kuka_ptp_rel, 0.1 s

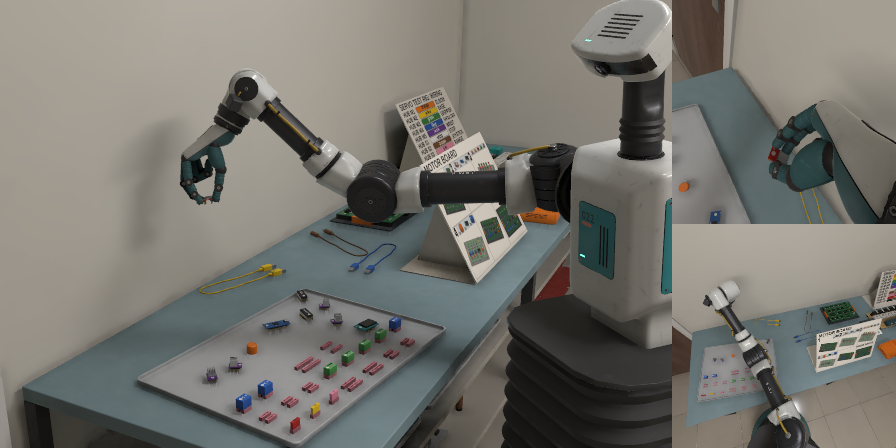R joints 78 37 58 25 -103 4, 589 -533 278, -4 21 -98, 93 -34 -11, 14, tips 15 30 125, 23 60 126, 6 60 126, -10 41 61, -21 40 55. Torso joints 280. Base. Camera 913 963 722, -35 -88 -31, -93 37 0

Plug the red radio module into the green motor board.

PTP_REL {A1 2.34, A2 1.38, A3 -2.67, A4 0.22, A5 -0.07, A6 -0.42}
GRIP(0.2)
